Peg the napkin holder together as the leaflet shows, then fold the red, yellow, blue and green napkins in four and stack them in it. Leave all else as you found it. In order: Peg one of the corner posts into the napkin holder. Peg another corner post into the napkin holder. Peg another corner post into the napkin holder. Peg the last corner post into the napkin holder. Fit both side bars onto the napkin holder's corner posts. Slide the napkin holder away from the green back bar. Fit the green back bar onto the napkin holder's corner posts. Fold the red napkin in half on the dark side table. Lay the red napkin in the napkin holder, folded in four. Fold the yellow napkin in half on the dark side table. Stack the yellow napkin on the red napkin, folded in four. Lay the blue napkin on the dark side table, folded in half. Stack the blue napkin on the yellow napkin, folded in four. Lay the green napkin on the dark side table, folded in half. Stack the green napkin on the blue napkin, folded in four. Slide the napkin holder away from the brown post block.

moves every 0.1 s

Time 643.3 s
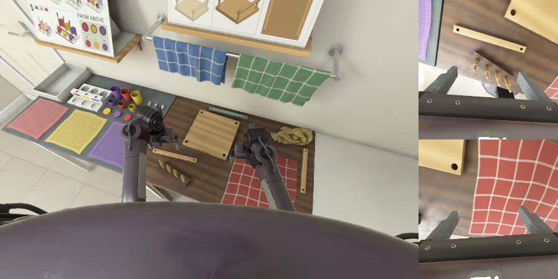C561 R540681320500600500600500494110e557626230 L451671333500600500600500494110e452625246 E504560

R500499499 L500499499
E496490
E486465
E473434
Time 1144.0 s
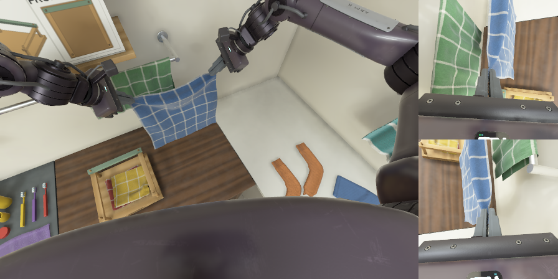C561 R502603372441580511459458581002e592547306 L439603340525580555541542419002e374564248 E492560

R501498505501499500500 L501498502500499500500
hold
hold
R500500498
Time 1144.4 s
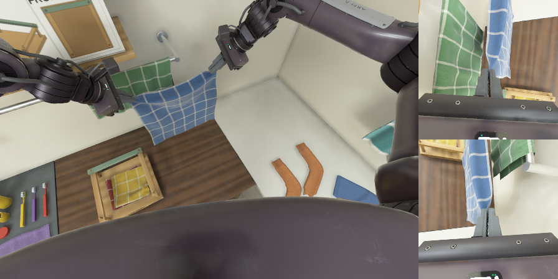C561 R502603374441580511458458580002e591546307 L439603341524580555542542420002e375564250 E492560

hold
hold
L500500500
R500500498
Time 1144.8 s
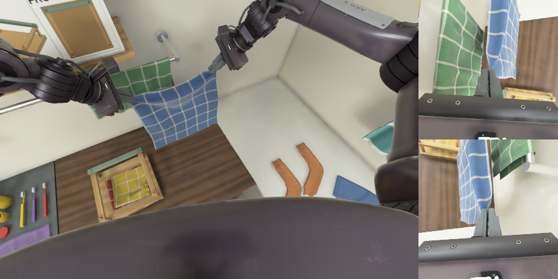C561 R502603374441580511458458580002e591546307 L439603341524580555542542420002e375564250 E492560

L501500499
hold
hold
hold
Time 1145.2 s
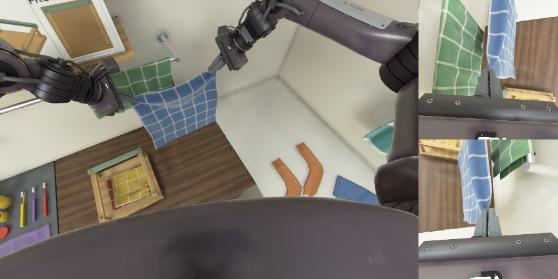C561 R502603374441580511458458580002e591547307 L439603342524580555542542420002e375565250 E492560

hold
hold
hold
hold
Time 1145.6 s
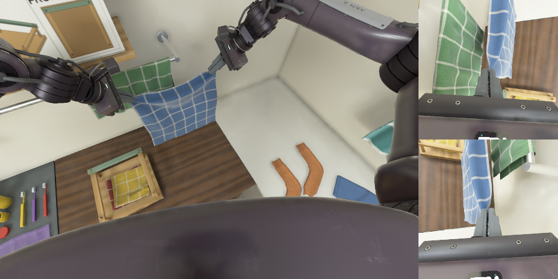C561 R502603374441580511458458580002e591547307 L439603342524580555542542420002e375565250 E492560

hold
hold
hold
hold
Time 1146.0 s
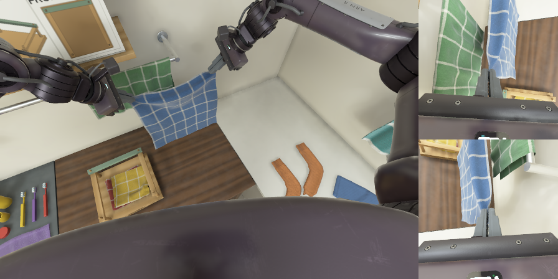C561 R502603374441580511458458580002e591547307 L439603342524580555542542420002e375565250 E492560

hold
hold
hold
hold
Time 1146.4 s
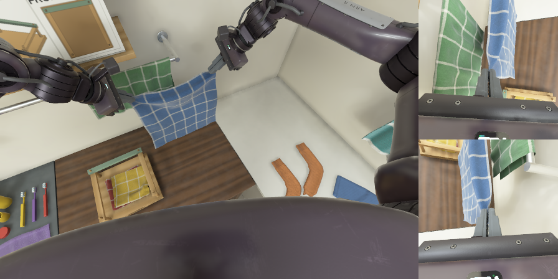C561 R502603374441580511458458580002e591547307 L439603342524580555542542420002e375565250 E492560

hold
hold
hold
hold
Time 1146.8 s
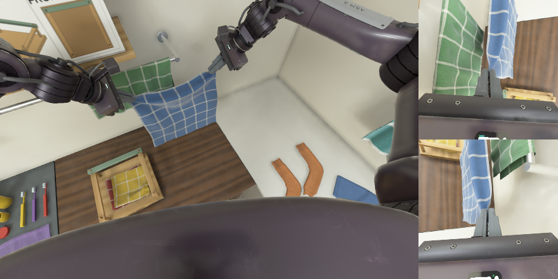C561 R502603374441580511458458580002e591547307 L439603342524580555542542420002e375565250 E492560

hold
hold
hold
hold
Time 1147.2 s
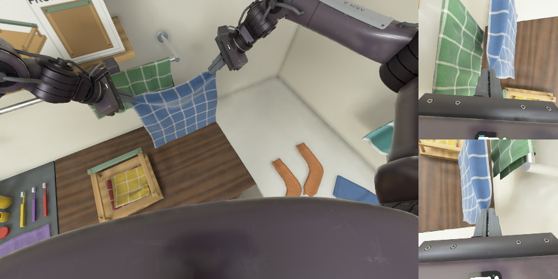C561 R502603374441580511458458580002e591547307 L439603342524580555542542420002e375565250 E492560

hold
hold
R501502499 L500501498
R501507499e496504502 L500507498e500506502
R501515498e496513502 L501515499e501515503
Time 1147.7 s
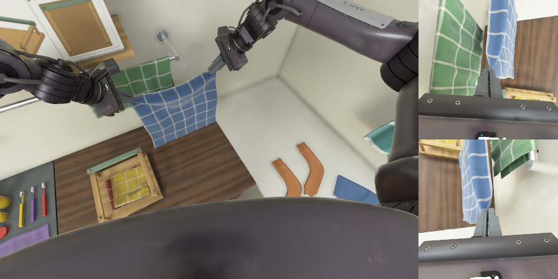C561 R502603374441580511458458580002e591545307 L439603341524580555542542420002e374563250 E492560

R501521498e496520502 L501521499e501520502
R501523499e496520502 L500523499e501520501
R501520499e496519502 L500520499e501520502
R500516499e496518502 L501516498e501520503
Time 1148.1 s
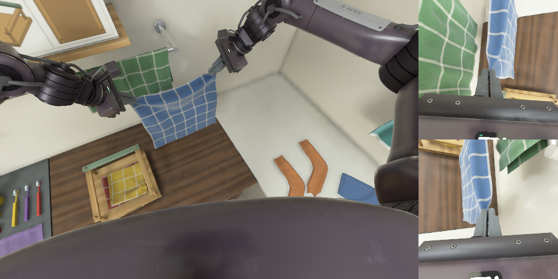C561 R502605374441580511458458580002e591547307 L439605342524580555542542420002e374565249 E492560

R500517498e496520502 L501518498e501521503
R501520498e496521502 L500520498e501522503
R501521498e496522502 L500521499e501522503
R501521499e496522502 L501521499e501523503
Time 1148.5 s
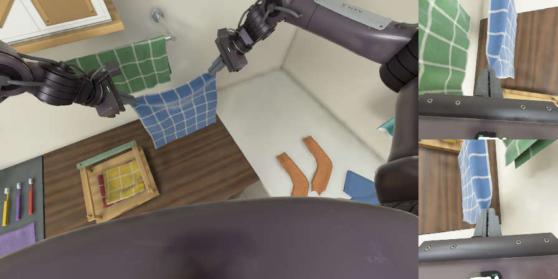C561 R502605374441580511458458580002e591545307 L439605341524580555542542420002e374563249 E492560

R501520499e496521502 L501519499e502523504
R500515499e496518502 L501514499e502521504
R500507498e496512502 L501507499e501514504
R501501498
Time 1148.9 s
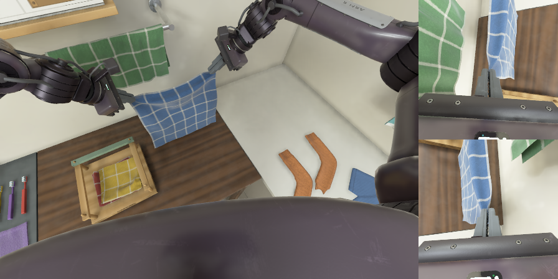C561 R501603374441580511458458580002e591546307 L439603342525580555542542420002e375564250 E492560

hold
hold
hold
hold
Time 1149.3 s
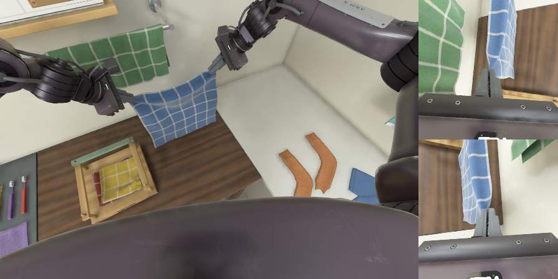C561 R502603374441580511458458580002e591546307 L439603342524580555542542420002e374564250 E492560

R503502496 L501502495
R507504493499500500500 L503504491500500499500
R511506489498499501500 L505505487500500498500
R513507487498499501500 L507507484500501498500
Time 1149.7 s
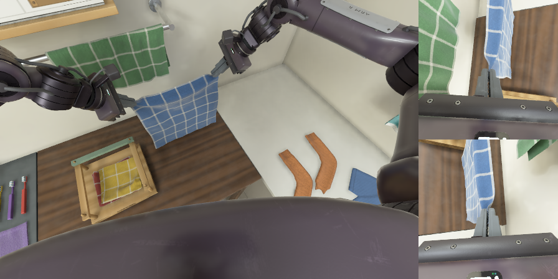C561 R505606371440580509458459581002e594547306 L441605338526580555543541420002e374564247 E492560

R513509486498499501500 L507509483500501498500
R512509485498500500500 L508509483499501498500
R510510484498500499500 L508510483
R509510484 L508510483498500499500
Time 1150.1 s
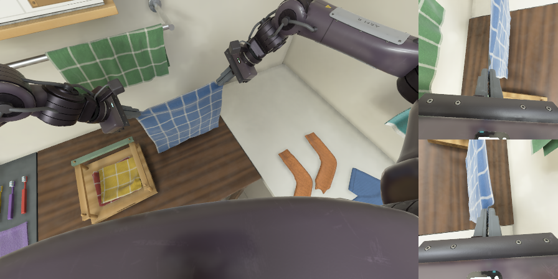C561 R509610365440580507457461582002e599549303 L444610331528580553543539418002e372564242 E492560

R509510484498500499500 L508510483
R509510483498500499500 L508510483498500499500
R509511483498500498500 L508510483497499500500
R509511484 L508511483497499500500
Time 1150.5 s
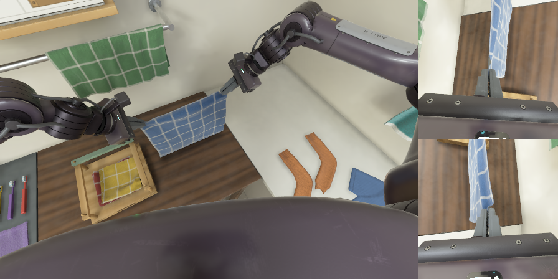C561 R513615358442581505457464583002e603551299 L448615324529581551544536417002e372564240 E492560

R509511484498500498500 L508511484497500500500
R509511483498500497500 L508510484497500500500
R509510484498501497500 L508511483497499500500
R508511484498501497500 L507512483497499500500
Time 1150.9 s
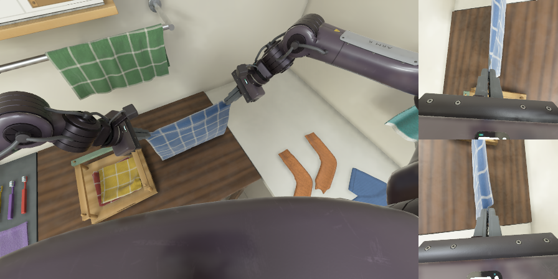C561 R516620352445583503456468584002e607553296 L451620317529583547544532416002e372566240 E492560

R508512484 L508512484497500500500
R508512484498500498500 L507512485497500500500
R508513485497500497500 L507513484497500500500
R508513486498500497500 L507513485496500499500
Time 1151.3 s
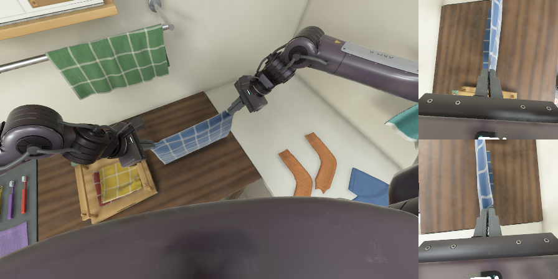C561 R520626345448585500455473585002e609554294 L454626311529585543544528415002e372567240 E492560

R508513486498500497500e502501498 L507513486496499499500
R507513486498500497500e501499499 L507514486497499500500
R507513486498500498500 L507514485497500500500
R508514485497500498500 L507513485497500499500
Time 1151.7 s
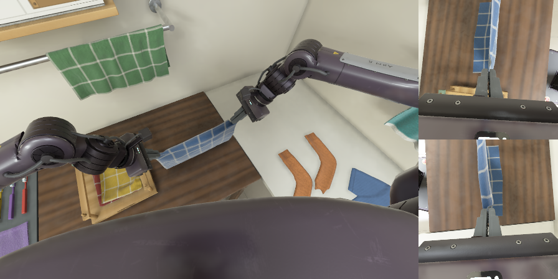C561 R523632339451587497455477586002e611555292 L457632305530587539545523414002e373570240 E492560

R508514485497500497500 L507514485496500499500
R507513486498500497500 L506513486497500499500
R507514486498500497500 L506514486497500500500
R508514485498500498500 L507514485496500500500
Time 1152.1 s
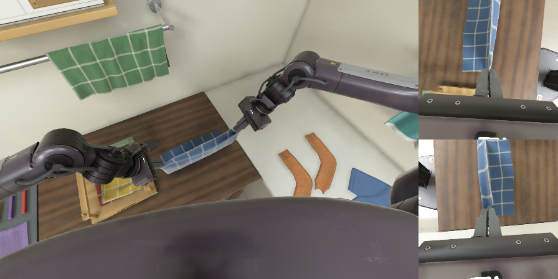C561 R526639334454589494454482587002e612557291 L461639299531589534545518413002e373572239 E492560

R508513486498501498500 L507514485496499499500
R508513486498501497500 L507513485497499499500
R507513486497500497500 L506513485497500500500
R507514486497500497500 L506514486497500500500
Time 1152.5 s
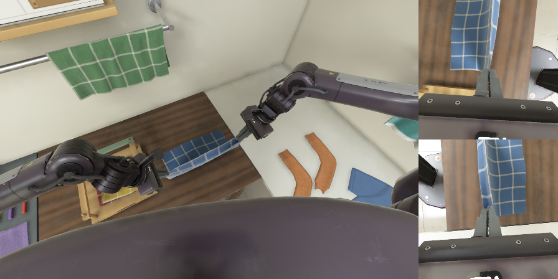C561 R529644328457590491454486588002e613558289 L463644294531590531546514412002e374575239 E492560

R507514485498500497500 L507514486496500499500
R507513486498500498500 L506513486497500499500
R506509490498500498500 L505510488498500500500
R504506493 L503506492498500500500
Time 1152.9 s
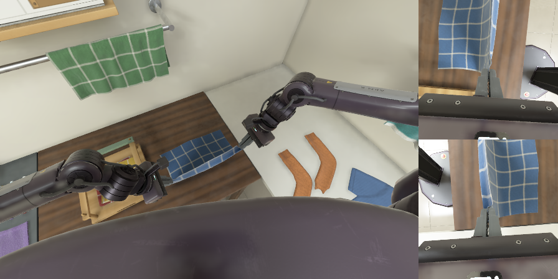C561 R532650323460591488454491588002e614560288 L466650289532591527546509412002e375578238 E492560

hold
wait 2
R500499499
hold
hold
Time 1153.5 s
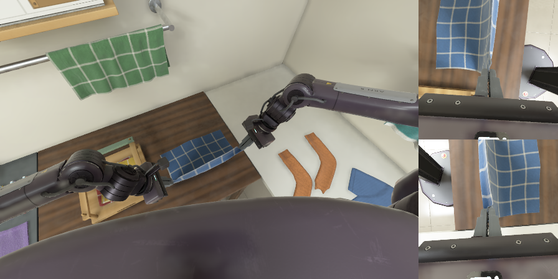C561 R532650322460591488454491588002e614560288 L466650288532591526546509412002e375579238 E492560

R500500501 L499501501
R498501504500500499500 L497502503
R497503508 L496503507499500501500e500501508
R496505511500500498500e489500513 L494505511
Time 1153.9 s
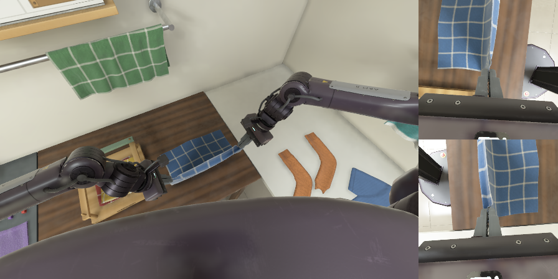C561 R531651325461591488454492588002e612560290 L465651291532591525546508412002e376578240 E492560

R495505512 L494505512498500501500
R494505512500500498500 L494505512498499500500
R495505511499501498500 L494505511498499500500
R495505510499501498500 L495506510498500501500
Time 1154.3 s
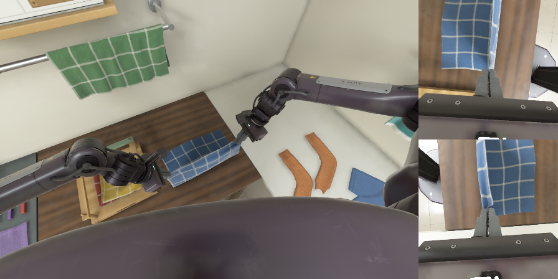C561 R528654331463592487454494589002e607561295 L463654296531592523547506412002e377579242 E492560

R496506510500500498500 L495507510
R496508511 L494508511499500501500
R496508511500500498500 L494508510499500501500
R496509510 L495508509498500501500
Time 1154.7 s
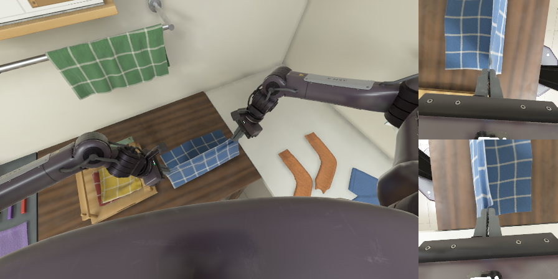C561 R526657336466593486454496588002e602562299 L461658301530593521546505412002e378581245 E492560

R495509509500500498500 L495509509
R496509509500500498500 L495510508499500501500
R496509509500500498500 L495510508499500501500
R496509509501500498500 L495509508498500501500
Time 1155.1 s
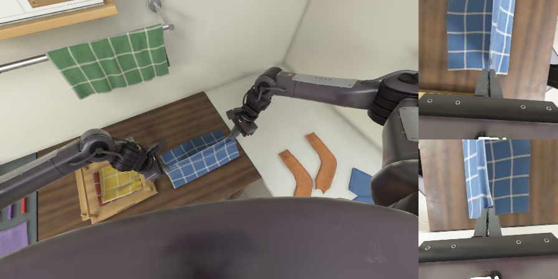C561 R524661339468593486453497588002e596564303 L459661305530594519546503411002e380583247 E492560

R496509509501500498500 L495509509
R496510509500500498500 L495510509499500501500
R496510509 L495510509499500501500
R496509509500501498500 L495509509498500501500
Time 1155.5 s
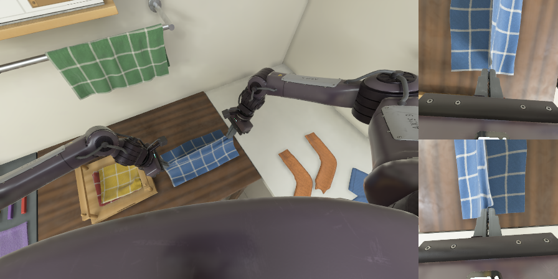C561 R522667344470594486453499588002e590567306 L457667310529594517546502411002e382585249 E492560

R496509509 L495509508
R496509509500500498500 L495509508499499501500
R496510509 L495510509499499501500
R496509509500500498500 L495510509499500501500
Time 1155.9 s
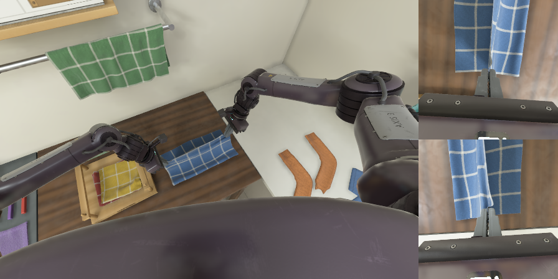C561 R520671348472595485454500589002e583569309 L455671314528595515547500412002e384587252 E492560

R496509509500500498500 L495509508499500501500
R496510508 L494509508499500500500
R497510508500500499500 L495510508499500500500
R497510508 L495510508498500501500
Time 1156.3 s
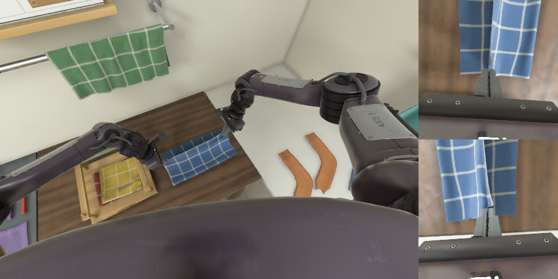C561 R518676353473595484454501589002e576571310 L452676319528595513546499411002e386588254 E492560

R496510508500500498500 L495510508
R496510508 L495511508499500500500
R496509508500500499500 L495510508499500500500
R496509508499500499500 L495510507
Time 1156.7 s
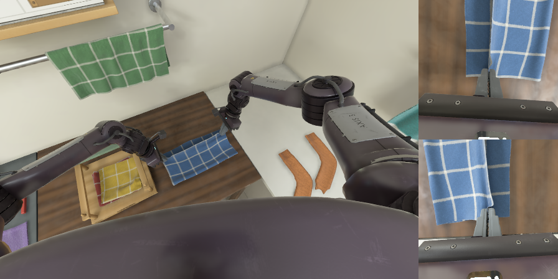C561 R516681357475595484454503589002e566574312 L450681323528595511546497411002e389590257 E492560

R497509508499500498500 L494510508499500501500
R497509507500501498500 L495509509
R498511506500501498500 L495509509498501501500
R498510506e458513492 L495509508
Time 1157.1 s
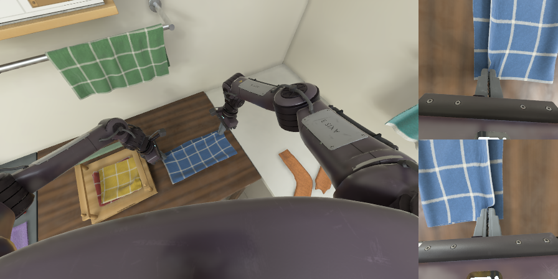C561 R514686360477596482454506589002e552578311 L448685327527596509545495411002e392592261 E492560

R497505506501501499500e465511491 L495507506
R498502503 L496504504499500501500
R500501500501500499500 L498502502
L499502500
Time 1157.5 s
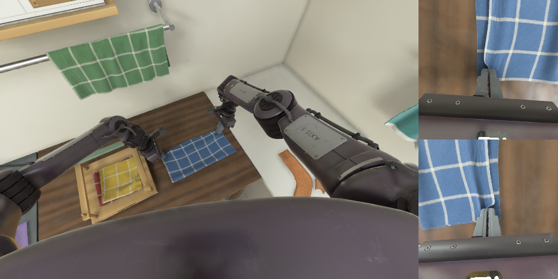C561 R513687363478596483455505589002e542582308 L447687329527596508545495411002e394592264 E492560

hold
hold
R503502496502500499500 L499501499501500502500
R503501496504500498510e517496505 L499500499501500505510
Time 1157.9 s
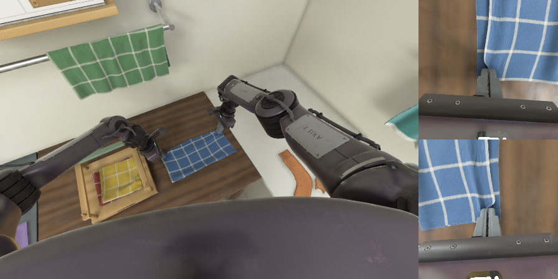C561 R513687363478596484455504589002e542582308 L447687330526596509545495411002e394592264 E492560

R503500496505500497500e525495506 L499500499501499507500
R502499498506500497520e525497505 L500500499502499508520
R501498500507499497500 L499500500502499508500
R499497501507499498500 L498500502502499507500
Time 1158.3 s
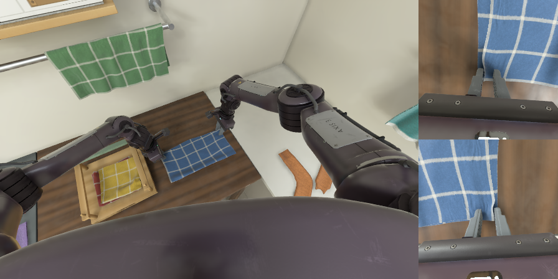C561 R512687363483598494454498589022e554579310 L446687329515598511547503412022e395592264 E492560

R497498502506499498500 L499499504502500506500e506497510
R498498502505500498500 L499499503501500505500
R498498502 L499499503501500503500
R499499502501500500500 L498500502
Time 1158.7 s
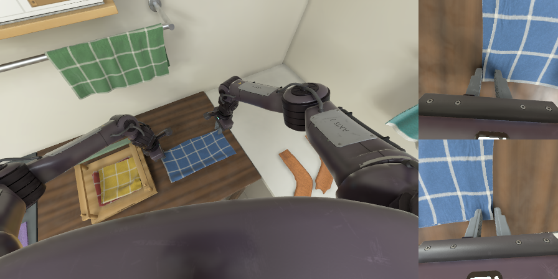C561 R512687365485599499454493589022e556578311 L446687331509599513546507412022e396591266 E492560

R498499502 L498499503
R498498502 L499497503
R499495501 L499495503
R501491500 L499491501
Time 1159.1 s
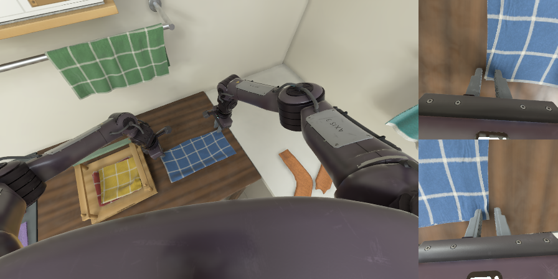C561 R511686366485599499454493588022e554578311 L445686333509599513546507412022e397591267 E492560

R501484498 L500484499
R503477496500500500504 L502478496500500500504
R504473492 L504474494
R504473491 L504474493
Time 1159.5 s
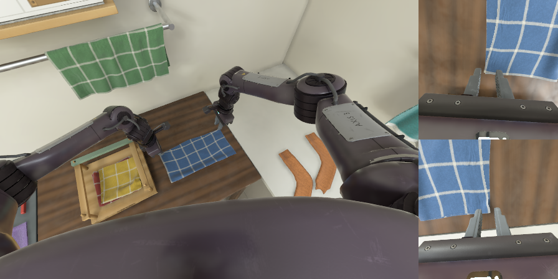C561 R511676365485599500454493588022e562573312 L445676331509599513546507412026e394588266 E492560

R503483494 L503483495
R502494497
R501500498500500500500 L500500499
R500500499
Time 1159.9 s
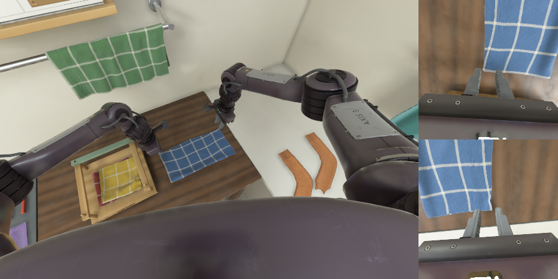C561 R512673364485599500454493588026e565571313 L446673331509599513546507412026e393587266 E492560

hold
hold
hold
hold
R501499498
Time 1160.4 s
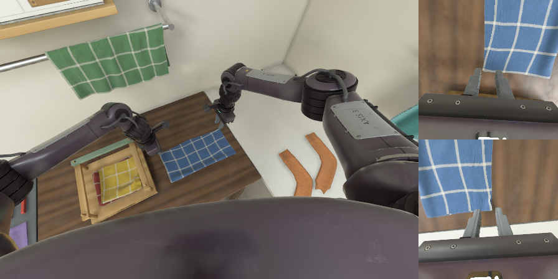C561 R512673364485599500454493588026e565571313 L446673331509599513546507412026e393587266 E492560

R502499498
hold
hold
hold
R499499495500504500500 L503499500500504501500
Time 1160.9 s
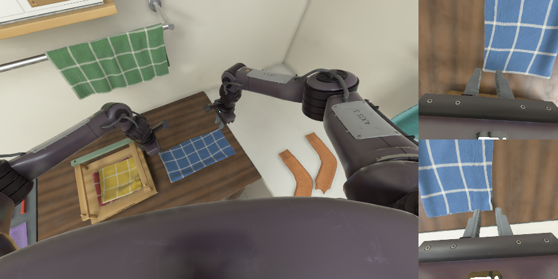C561 R512673364485599500454493588026e566571313 L446673331509599513546507412026e393587266 E492560

R497499490499508499503 L506499502500508501500
R496500485499513499500 L510499505500512502500
R494500483499517499500 L513500507500516502503
R495500482499518499500 L513500507499518502500
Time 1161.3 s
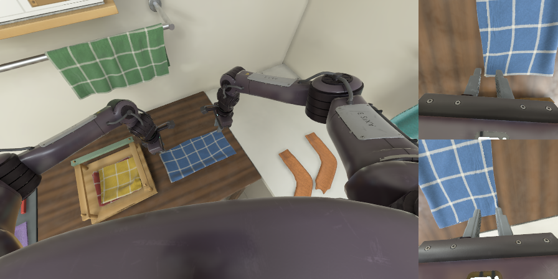C561 R511673360486599501468495594026e569573311 L449673333509599511533508406026e397587270 E492560

R494499481499518499500 L513500507499518502500
R494500480498518498500 L513499507500518502500
R494500481498517498503 L512499506500518502500
R493500481499517499500 L512499507500517502500
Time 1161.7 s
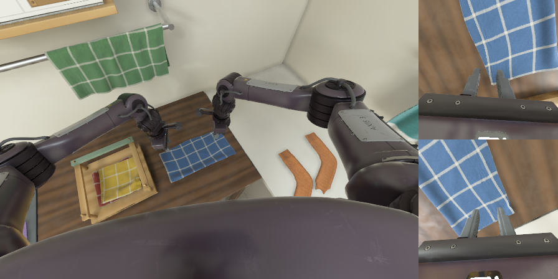C561 R507674351489599502498498600032e571576310 L455674336509599507502507400029e402586277 E492560

R494500482499518499500 L512500506500517502500
R494500481498518499500 L513500507500518502500
R494500480498518498500 L512500507500518502500
R494500481499518498500 L512499507500518502500
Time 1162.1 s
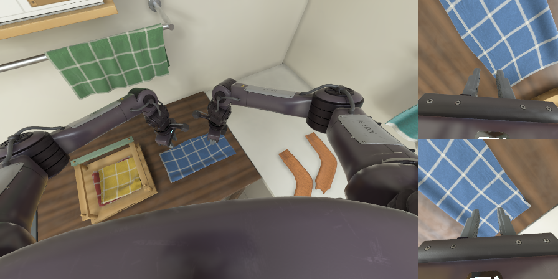C561 R504674343492600503526499597032e572579308 L460674340507600505475507403029e409584282 E492560

R494500481499517499504 L512500506500517502503
R494499481499517499500 L512499507500517502500
R494500481498518498505e493504499 L512500506500518502500
R493500481498518499500 L513499507500518502500
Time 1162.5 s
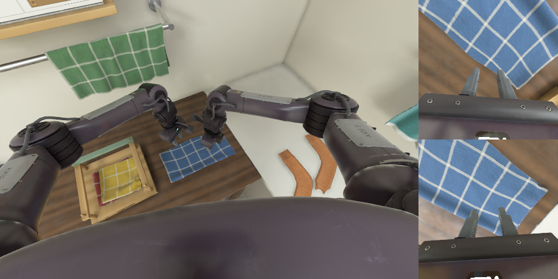C561 R501674335495600503551500586037e570582307 L465674343505600503449505414032e416582287 E492560

R494500481499518499500 L512500507500517502500
R494500481499518498500 L512499507500517502500
R494500481498517498500e491502501 L511499506500517502500
R493500481498517499500e491495505 L511500506500517502500
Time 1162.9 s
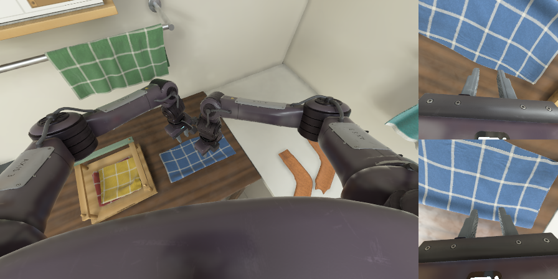C561 R499675328497600502570501572037e568585307 L470675346503600501431503428032e425580292 E492560

R494500482499518499503e490492506 L511500507500518502503
R494502483499516498500e490498502 L511502506500516502500
R494506484499514499500e490505499 L509505505500513501500
R495513489499508499500e491509497 L506512502500508501500
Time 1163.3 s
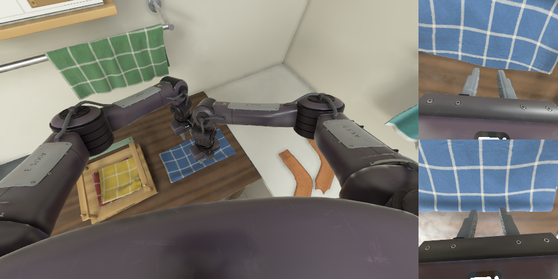C561 R496676320500600500587500550040e565584308 L475676350500600500414500450032e435579294 E492560

R496518494e491509496 L504517501
R497517497500500500500 L502517500
R498515498 L501515498
R499512499 L500513498
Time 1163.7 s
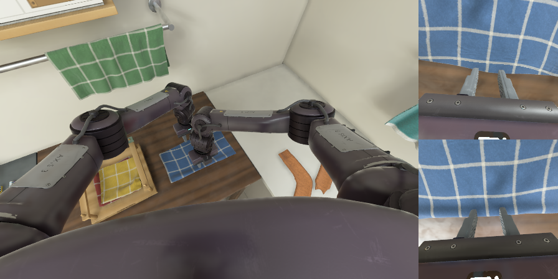C561 R494684318500600499588500548040e562588306 L477684351500600500412500452035e442582294 E492560

R500511499 L500511498
R500508499 L499508498
R500505499 L500504497
L499501498
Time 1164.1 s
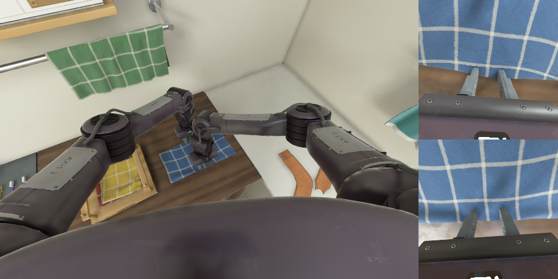C561 R494687318500600499588500548040e561589305 L477688351500600500412500452035e446583293 E492560

L499500498500500500497
L499500498500500500509
hold
hold
hold
